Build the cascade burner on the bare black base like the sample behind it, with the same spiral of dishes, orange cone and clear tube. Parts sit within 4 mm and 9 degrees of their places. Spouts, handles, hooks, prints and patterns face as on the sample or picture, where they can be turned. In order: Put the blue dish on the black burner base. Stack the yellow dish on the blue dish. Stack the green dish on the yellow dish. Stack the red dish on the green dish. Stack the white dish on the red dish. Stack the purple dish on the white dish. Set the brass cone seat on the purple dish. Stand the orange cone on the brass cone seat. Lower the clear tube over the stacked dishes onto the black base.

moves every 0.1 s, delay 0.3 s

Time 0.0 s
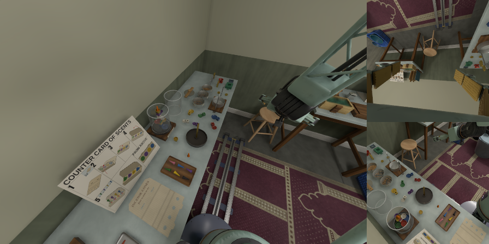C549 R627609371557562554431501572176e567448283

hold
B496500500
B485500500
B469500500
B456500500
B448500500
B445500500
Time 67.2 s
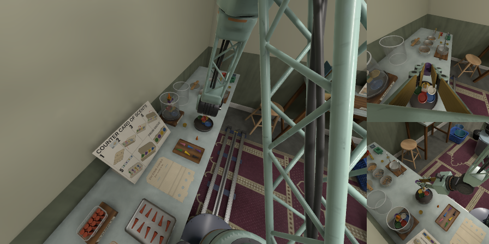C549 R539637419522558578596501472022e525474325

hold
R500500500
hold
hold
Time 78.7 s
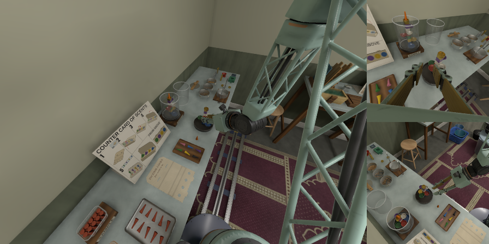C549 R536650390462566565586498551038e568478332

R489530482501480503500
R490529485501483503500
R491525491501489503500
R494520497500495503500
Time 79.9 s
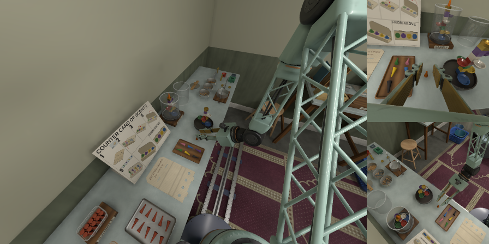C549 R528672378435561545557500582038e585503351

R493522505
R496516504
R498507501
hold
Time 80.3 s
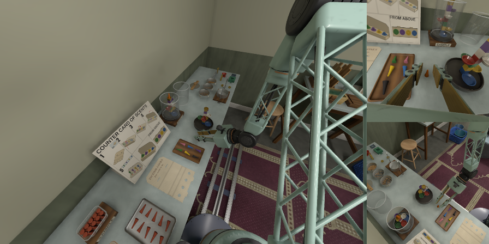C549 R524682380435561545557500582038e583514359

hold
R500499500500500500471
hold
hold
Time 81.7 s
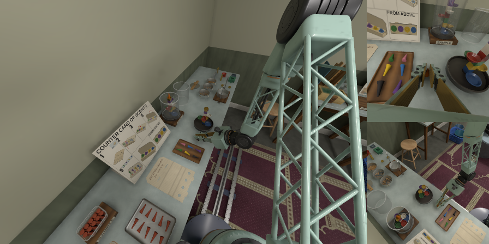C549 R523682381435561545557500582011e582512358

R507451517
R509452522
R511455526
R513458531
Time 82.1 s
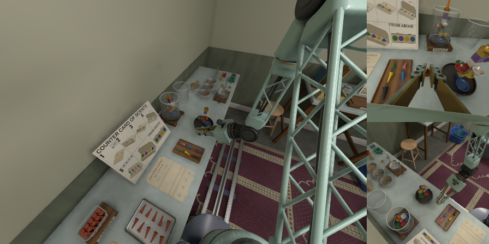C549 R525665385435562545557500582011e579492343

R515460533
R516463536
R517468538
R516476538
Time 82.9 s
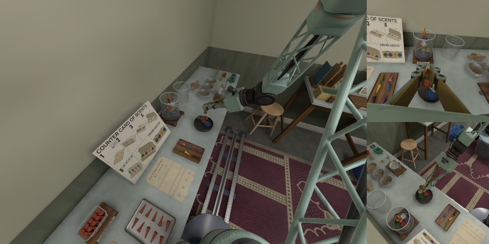C549 R537634412435562543556501583011e579475326

hold
hold
hold
hold
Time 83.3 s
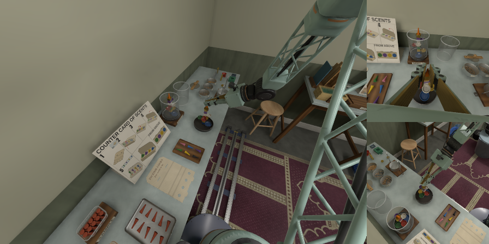C549 R539635417435562544556501583011e580478329

R500503500
R500506500501500500500
R500507500
R500507499
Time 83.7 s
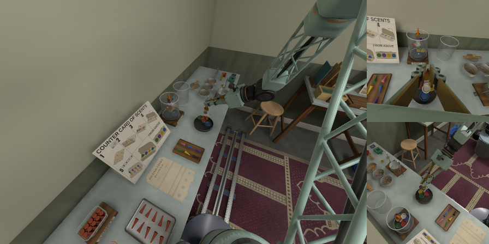C549 R539635417435561545557500582011e580478329

R500507499
R500507500500500499500
R500504501
hold
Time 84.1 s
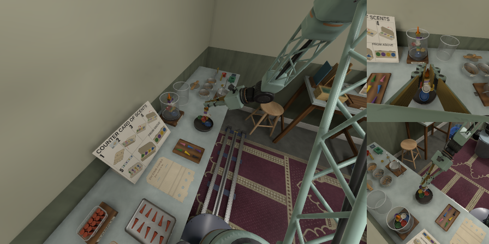C549 R539638416435561545557499582011e581480331

R500500500
hold
R500500500500500500526
hold
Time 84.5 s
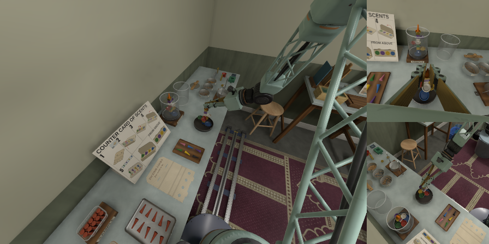C549 R539640417435561545557499582011e580480331

hold
hold
hold
hold
R501499499
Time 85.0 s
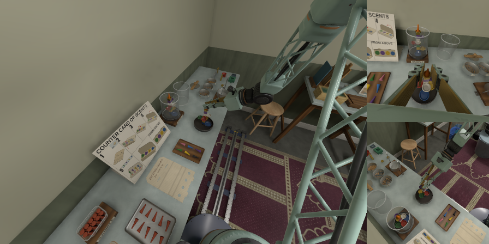C549 R539640417435561545557499582037e580480331

R506495495
R512489492500500500540
R515481497500500500540
R511477507500501501540
R497482526500503501540
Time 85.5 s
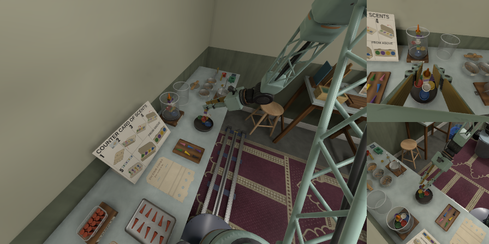C549 R541638415436561546557499582038e582478329

R482492542500505501540
R471502550501506501540
R470507549502507502540
R471511547503508502540
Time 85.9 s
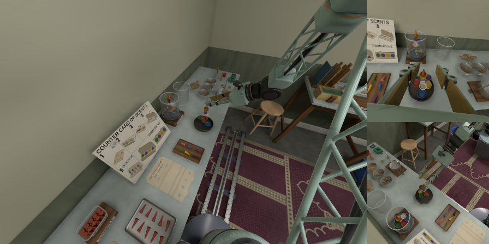C549 R542630422436561547559499581074e579477328

R471517546503508502540
R471520545503508501540
R471523544503508501538
R471526543503508502500
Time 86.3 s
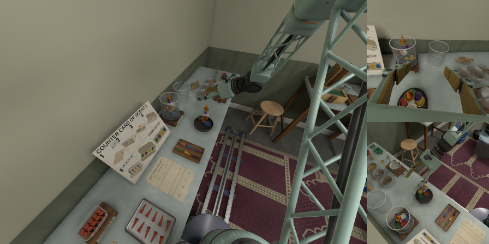C549 R530634442439559553566500575131e570484338

R472526542503508502500
R474525538502507501500
R476522533502506500500
R481516525
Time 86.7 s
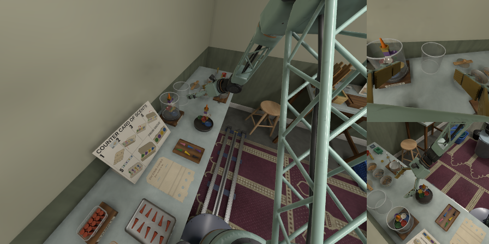C549 R518643461443556559572501569176e560497350

R487510516
R494504508
hold
hold
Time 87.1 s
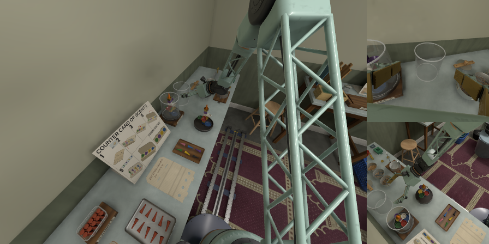C549 R509652473446556563576501565176e553505357

hold
R494503507
R487507515
R478513526
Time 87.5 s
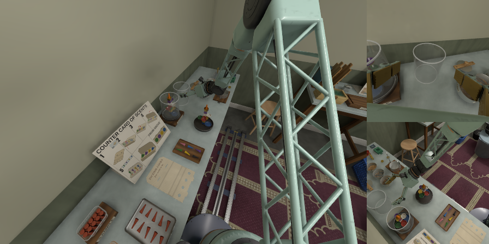C549 R508652474446555564576500564176e553506357

R473514532
R472514533
R475512529
R482509522
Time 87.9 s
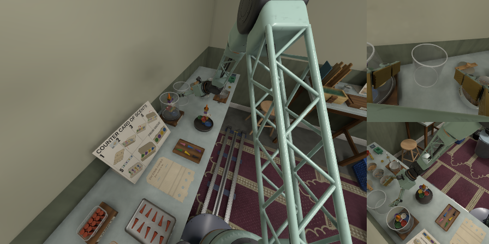C549 R502656482446555563576500565176e547513362

R488506515
R494503507
hold
hold
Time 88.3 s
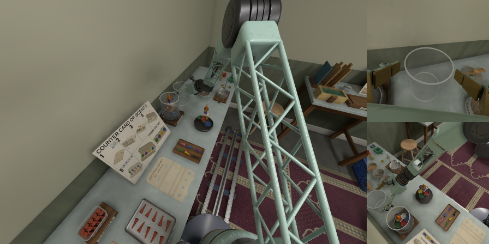C549 R492661493446556563576500565176e542521367

R501500500501501501460
R500500500
R500500500500500500500
hold
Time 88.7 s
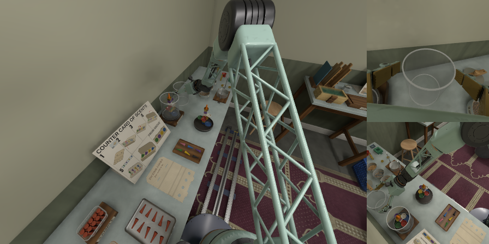C549 R491661494446555564577500564176e541522367

hold
hold
hold
hold
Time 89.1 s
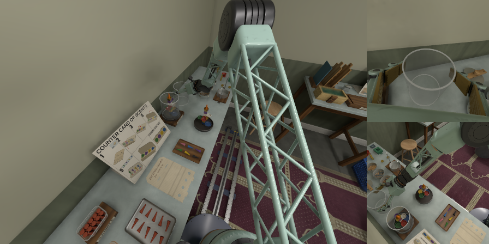C549 R491661494446555564577500564142e541522367

R500492500
R501483499
R504469494
R508460487
R513457478
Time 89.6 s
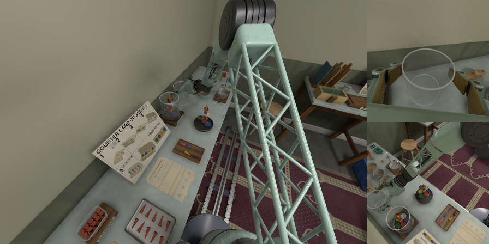C549 R491658494446554564577500564142e541520366

R516457473
R517459470
R518460468
R520462466
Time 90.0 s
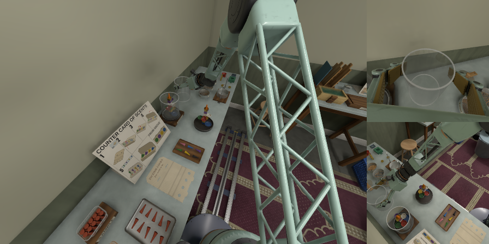C549 R497641486447554565577499563142e545504356

R521463465
R521465464
R522467463
R523469462
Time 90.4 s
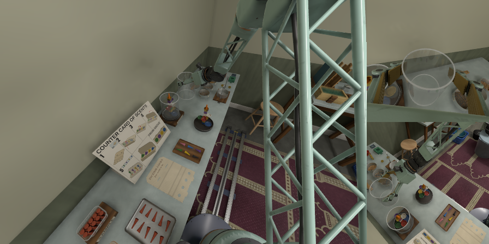C549 R505624472447554565577499563142e550487342

R523471461
R524473460
R525474458
R526478457
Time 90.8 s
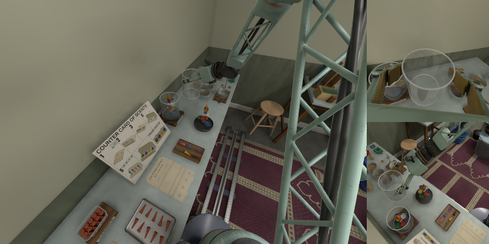C549 R515611456447554565577499563142e556473327

R526481456
R526485456
R527489456
R525496459
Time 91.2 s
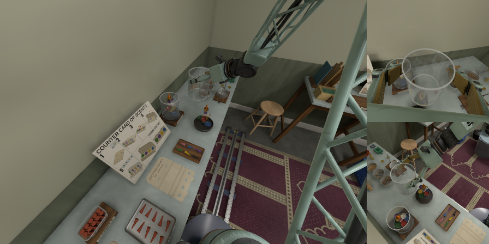C549 R526602438447554565577499563142e561462312

R521502465
R514509476
R507511487
R503509496
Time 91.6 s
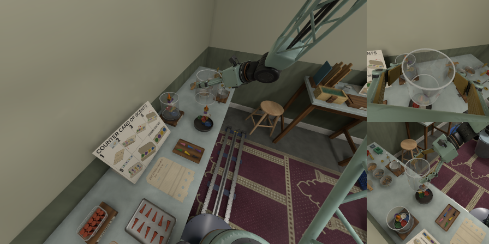C549 R536599421447554565577499564142e567456301

hold
hold
hold
R499507499
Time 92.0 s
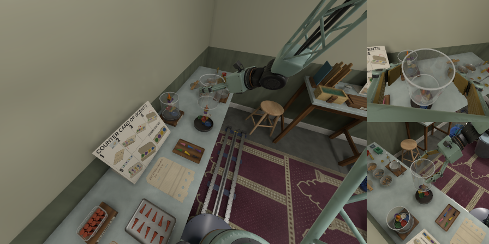C549 R538602418446555564577500564142e569457301

R498516499
R498525500
R499530500
R501536499
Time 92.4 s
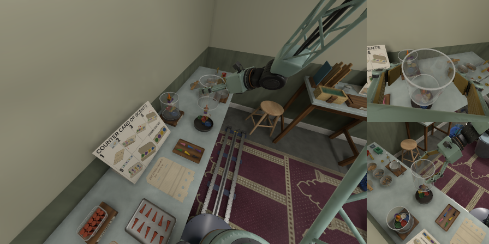C549 R538605418447555564577500564142e569458304

R501540499
R500542500
R500543500
R500543499
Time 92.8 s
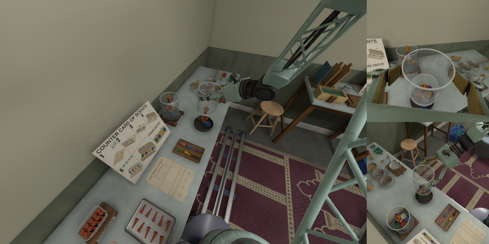C549 R538620418446554565577500564142e572466316

R500542499
R500541500
R500539500
R500532499
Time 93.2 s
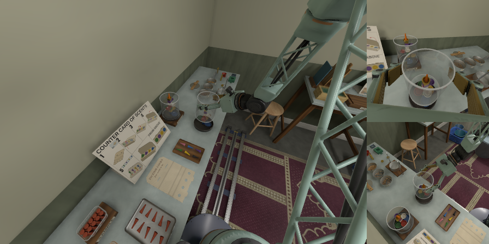C549 R538638418446554564577500564142e576479331

R501523499
R500515499
R500510500
R500507500
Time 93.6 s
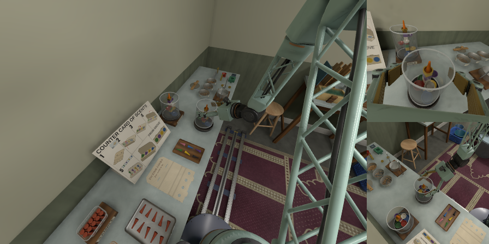C549 R538652418446554564577500564142e578491342

R501506500
R500506499
R500505500
R500503500
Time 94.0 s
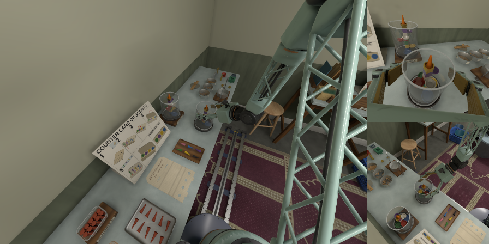C549 R538656418446555564577500564142e579493345

hold
hold
R500500499500500500534
hold
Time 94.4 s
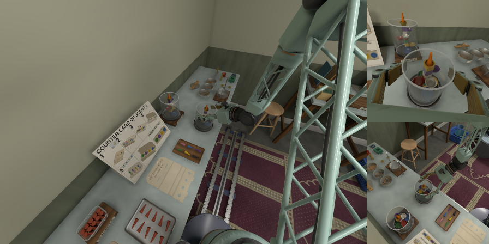C549 R538658418446555564577500564142e579495346

hold
hold
hold
hold
R500499500
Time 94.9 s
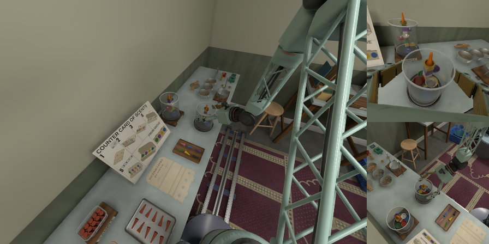C549 R538658418446555564577500564175e579495346

R504494495
R510487488
R518477479
R524471473
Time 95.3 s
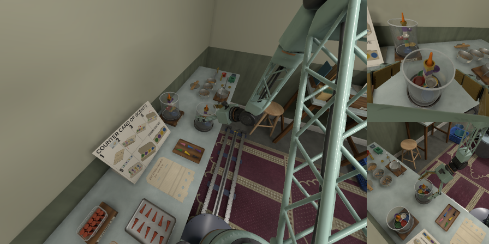C549 R538657417446555564577500564176e579494345

R525469470
R523472473
R517479480
R511486487
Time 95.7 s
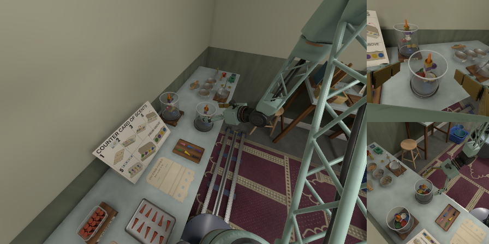C549 R547646407447555565577499564176e586483333

R505494494
hold
hold
hold
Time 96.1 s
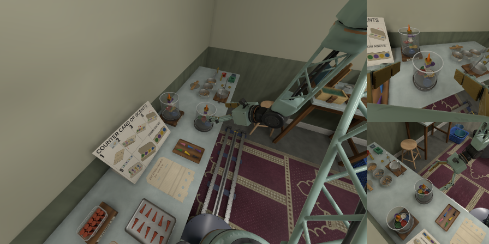C549 R552639400447555564577500564176e589477325

hold
hold
hold
hold
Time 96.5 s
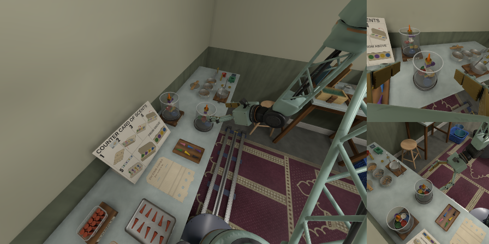C549 R552639400446555564577500564176e589477325

hold
hold
hold
hold
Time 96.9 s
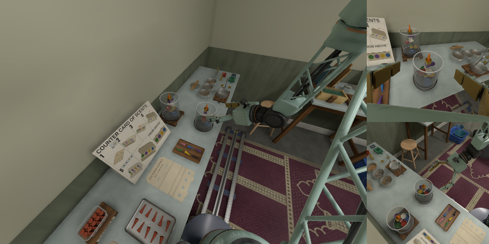C549 R552639400446555564577500564176e589477325

hold
hold
hold
hold
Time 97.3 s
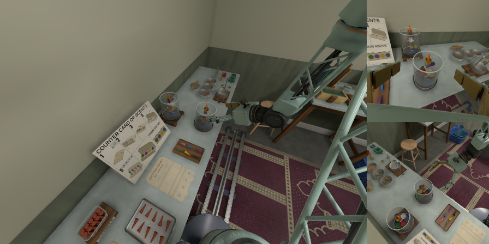C549 R552639400446555564577500564176e589477325

done
